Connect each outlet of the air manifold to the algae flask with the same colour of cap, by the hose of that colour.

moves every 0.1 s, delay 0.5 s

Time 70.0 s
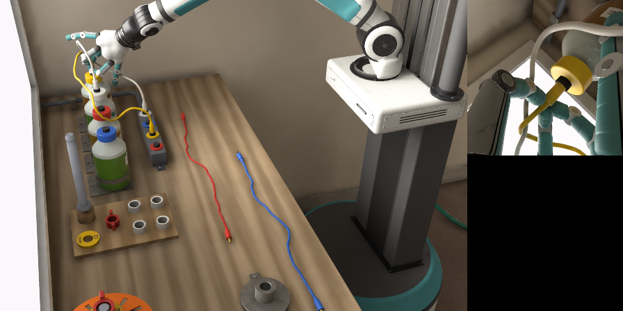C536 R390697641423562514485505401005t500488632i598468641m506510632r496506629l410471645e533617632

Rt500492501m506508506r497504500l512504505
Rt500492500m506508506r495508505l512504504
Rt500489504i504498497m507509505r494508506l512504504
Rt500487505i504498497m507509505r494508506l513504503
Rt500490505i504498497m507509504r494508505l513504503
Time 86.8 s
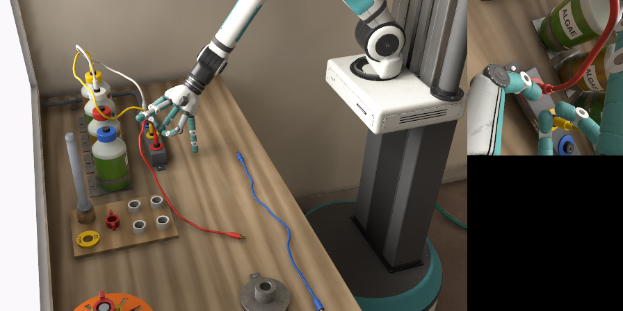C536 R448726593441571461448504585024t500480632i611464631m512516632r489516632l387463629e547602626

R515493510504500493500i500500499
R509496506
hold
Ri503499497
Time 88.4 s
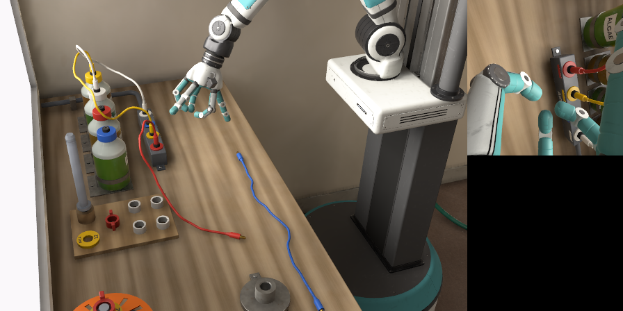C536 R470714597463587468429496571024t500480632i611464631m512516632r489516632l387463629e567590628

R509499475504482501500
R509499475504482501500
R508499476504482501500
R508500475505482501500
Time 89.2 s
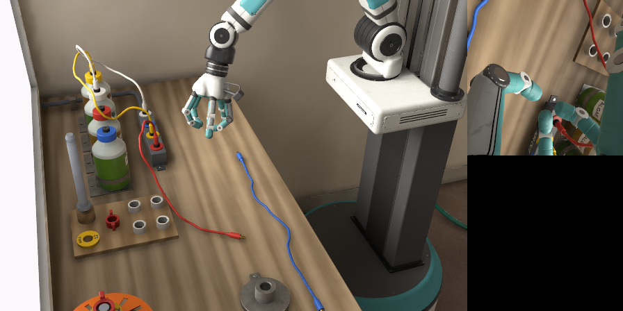C536 R480712573481591464403486518024t500480632i611464631m512516632r489516632l387463629e567591621

R507502475505482501500
R507503475505482501500
R507503475504482502500
R507504475504482502500
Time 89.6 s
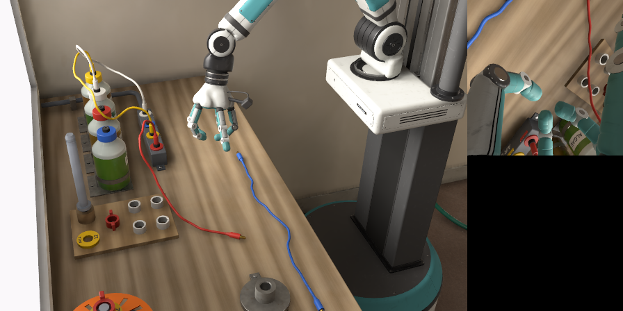C536 R483713562488593466402484493024t500480632i611464631m512516632r489516632l387463629e565593617

R507504475505483502500
R506504474505483502500
R507505474505482502500
R507506475505482502500
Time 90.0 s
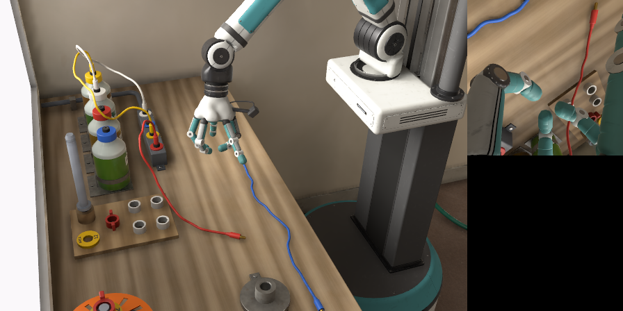C536 R486715551495596471408485464024t500480632i611464631m512516632r489516632l387463629e562596611

R507506475505483502500
R506507474505483502500
R506509474505482502500
R506510474506482503500
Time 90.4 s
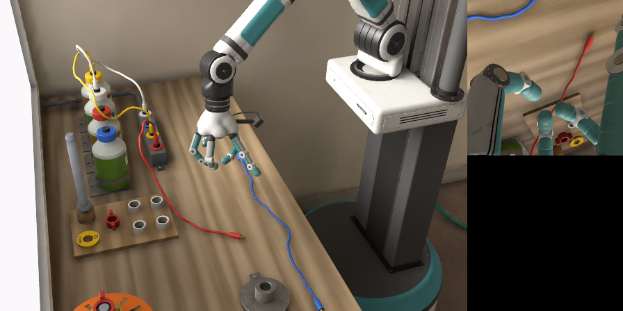C536 R488717539499598478421486440024t500480632i611464631m512516632r489516632l387463629e560600603

R506511475506483503500
R506513475506484502500
R506517474506484501500
R506520476505487501500
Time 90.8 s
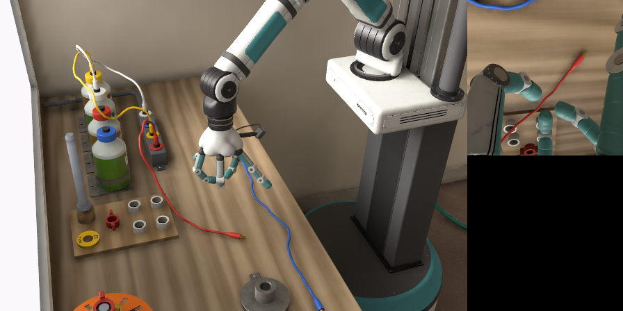C536 R491721528501599487441490420024t500480632i611464631m512516632r489516632l387463629e557605595

R504522483502493501500
R503519491
R501510497
R501502500500500500500
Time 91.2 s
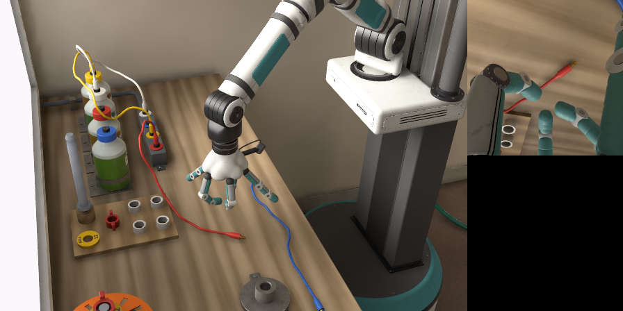C536 R493727516500600497464497407024t500480632i611464631m512516632r489516632l387463629e556614585

hold
hold
R501514502500503500500
R500528503499506500500
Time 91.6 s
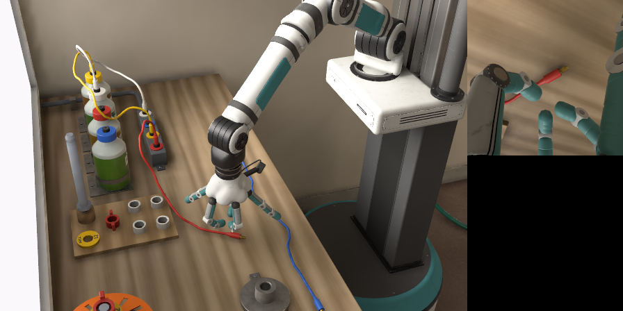C536 R495736509500600500474500404024t500480632i611464631m512516632r489516632l387463629e554623577

R500527503
R500517502
R501509501500500500500
R501505501
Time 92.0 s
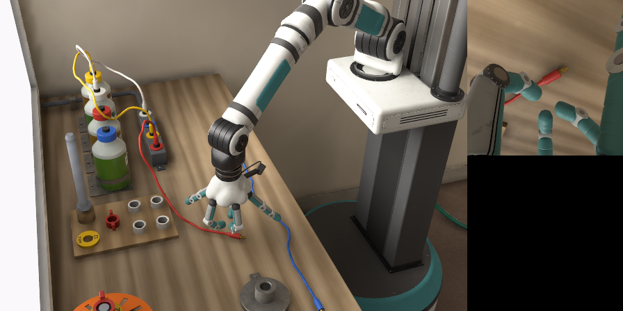C536 R495737509500600500473500404024t500480632i611464631m512516632r489516632l387463629e554623576

hold
hold
hold
Rt500503500i502499498m499497500r501497500
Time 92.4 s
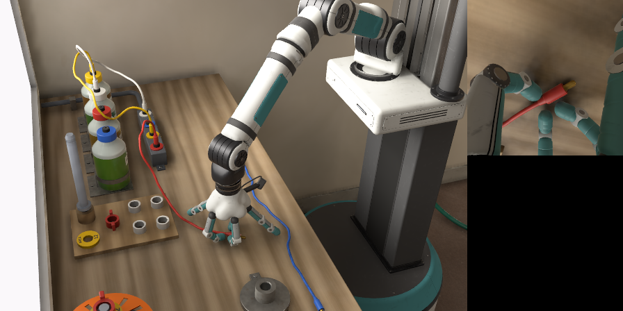C536 R495747510500600500469500405024t500480632i611464631m512516632r489516632l387463629e551628574

Rt500505500m498496500r502496500
hold
Rt500504500m497496500r503496500
Rt500504500m497496500r503496500
Rt500502500m499498500
Rt500499500m500501500r503496500
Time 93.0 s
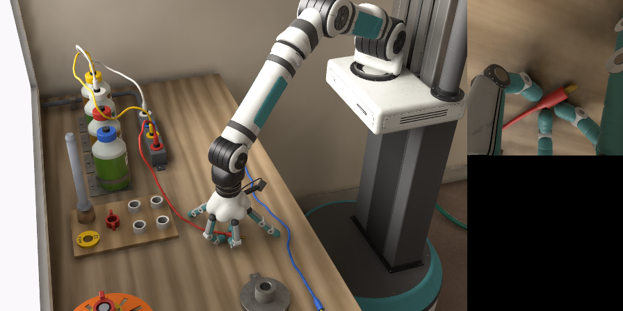C536 R495748510500600500469500405020t500482632i611464631m511515632r489514632l387463629e551629574

Rr503496500
Rr503496500
Rt500504498i501500499m498497498r501499498
Rt500509495i498501502m495493495r503496495l503501503
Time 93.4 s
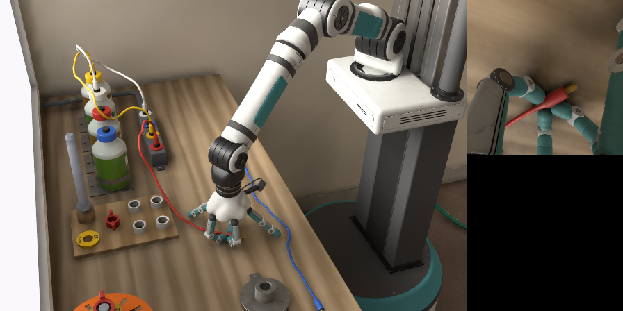C536 R495748510500600500469500405012t500486633i612464630m509512633r492511633l387463629e551629574

Rt500513490i495501504m493490491r505493491l506502506
Rt500512490i493502506m493490491r506492491l507502506
Ri493502506m493490492l507502506
Rt500511492i493502505l506502505
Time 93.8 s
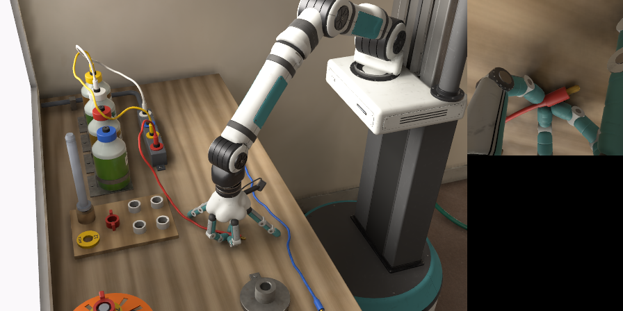C536 R495748510500600500469500405010t500485633i612464630m509512633r495507633l387463629e551629574

Ri494502505l506502505
Rl507502505
R500493502i494502505
R500481502
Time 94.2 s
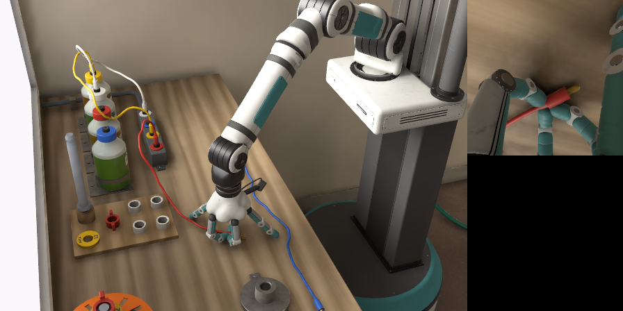C536 R495748510500600500469500405006t500488631i607465634m507511631r495507631l392465634e551629574

R498468504499500501500l505502504
R495458507498501502500l505502503
R492455510497500505500
R490456512495498509500l501501501
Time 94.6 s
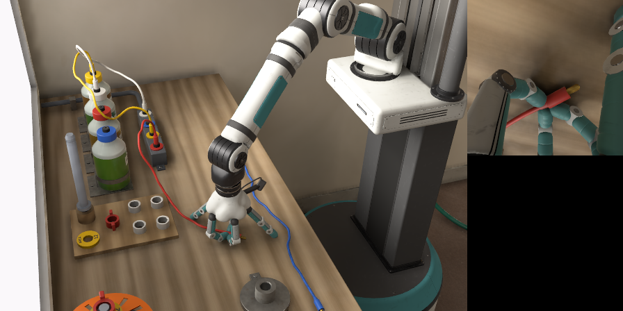C536 R495748510500600500469500405006t500489631i605466636m507511631r495507631l395466636e551629574

R487457515495496511500l503501501
R483457518497496511500
R479458521498496511500l501500500
R476461523499497511500l503501501
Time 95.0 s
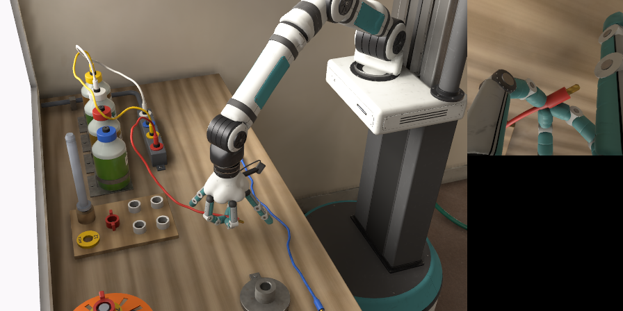C536 R493733511497600498468497405006t500489631i598468641m507511631r495507631l403468642e554622578

R475463525499498511500l504501502
R473465527499498511500
R471468528500498511500
R470471529501498510500
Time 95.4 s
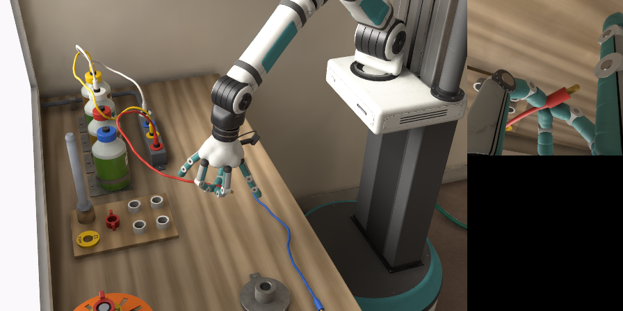C536 R486715518482598491475487404006t500489631i598468642m507511631r495507631l407470643e560608588

R469473529501499510500
R468475531501499510500
R467477532501499511500
R466479532502500510500
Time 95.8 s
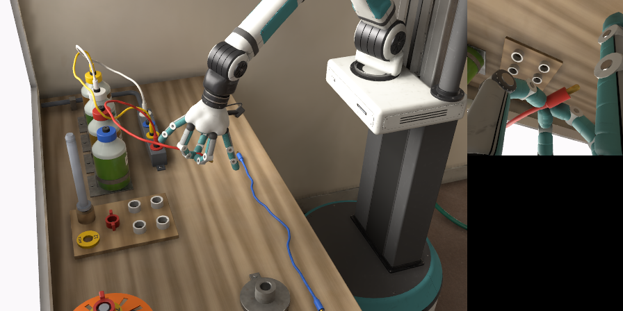C536 R473699529466593489481481404006t500489631i598468642m507511631r495507631l409471645e564600597

R465481532503500510500
R464484532503499510500
R464486533503499509500
R464488534504500508500
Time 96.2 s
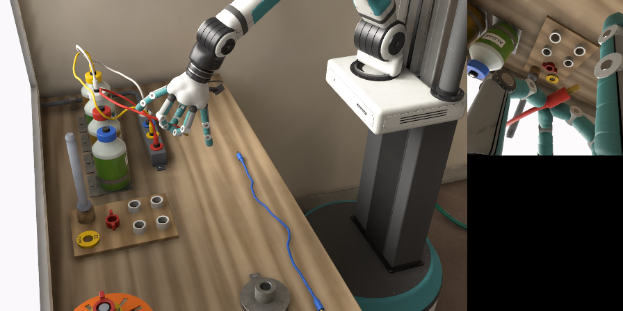C536 R458687542453587489486480403006t500489631i598468642m507511631r495507631l410471645e565596604

R463491534504500508500
R463494534505499509500
R462496534505499508500
R462500533505499507500
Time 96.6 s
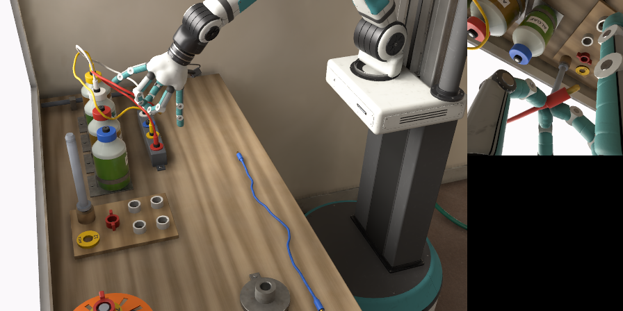C536 R442680556441580492490483402006t500489631i598468642m507511631r495507631l410471645e563596609

R462506532506499507500
R463511531506499506500
R465517529505500504500
R468525525504501501500
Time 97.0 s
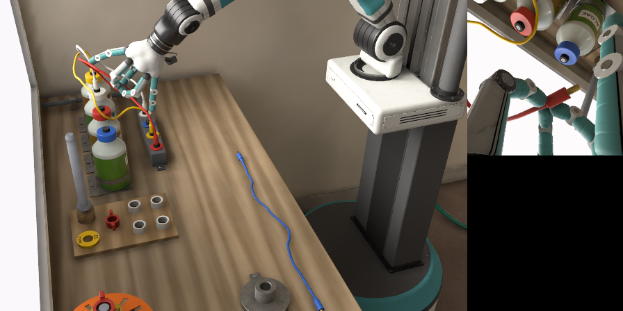C536 R423676572431572497494489401006t500489631i598468642m507511631r495507631l410471645e555599613

R475529518503501500500
R485527510501501500500
R494517504
R499506502
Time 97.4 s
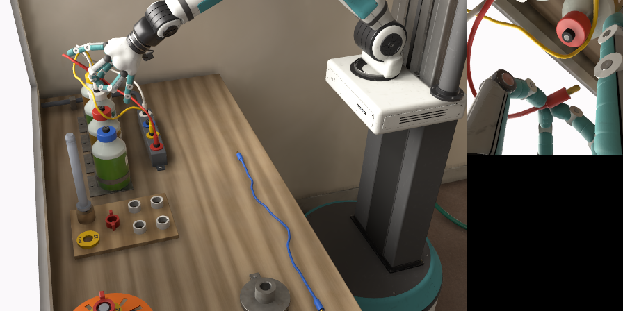C536 R408680584426567501496497400006t500489631i598468642m507511631r495507631l410471645e548605614

hold
hold
hold
R502502500
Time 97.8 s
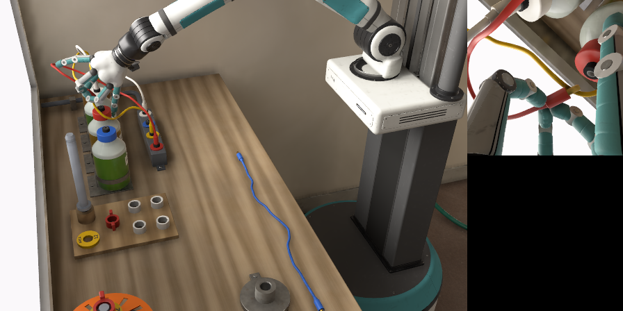C536 R398692590426567504494500400006t500489631i598468642m507511631r495507631l410471645e537614614

R503505500t500510493m494491493r505492494l501500500
R504506500t500509493r505493494
R504505501
R503505501t500509493
R503504501m494492494
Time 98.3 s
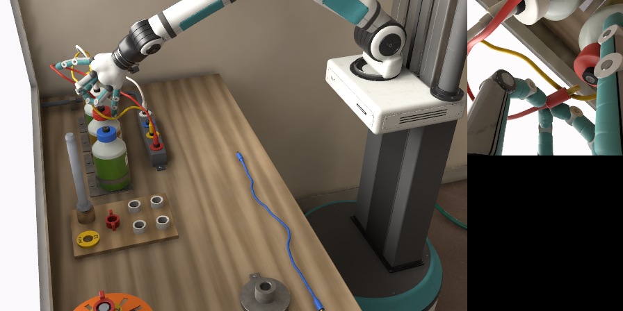C536 R398693591426567504494500400006t500489631i598468642m507511631r495507631l410471645e536615614

R504504501
R505503501
R505502500
R506501500
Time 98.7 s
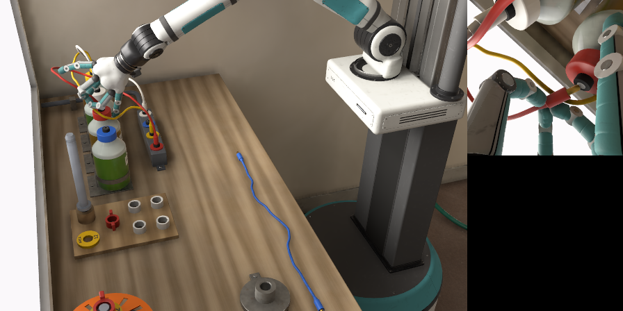C536 R399697590426567504494500400006t500489631i598468642m507511632r495507631l411471645e536616614

R507501499
R508500499
R509500499
R510500499
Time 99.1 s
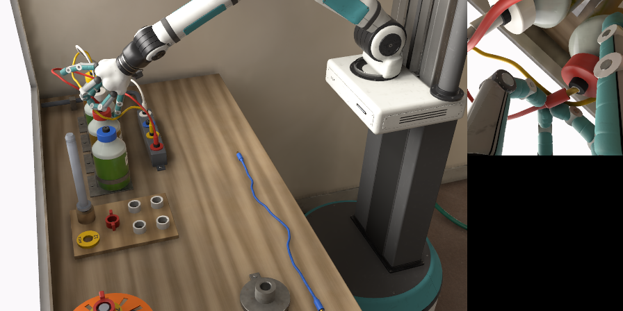C536 R400697590426567504494500400006t500488631i597468642m507511632r495507631l411471645e537615614

R509501499
R509501499
R509504499
R508505499
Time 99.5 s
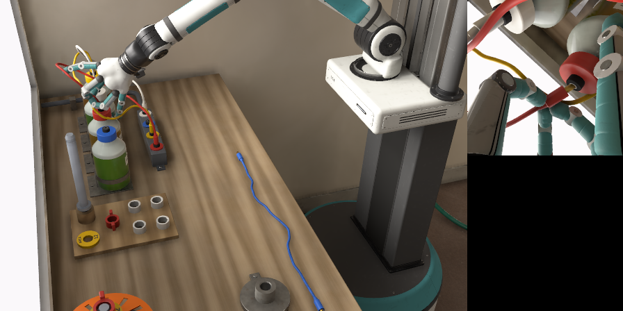C536 R402696590426567504494500400006t500488631i597468642m507511632r495507631l411471645e538614614

R506505499
hold
hold
R503504498503500502500t500512490i503499498m495490491r505493494l499500500
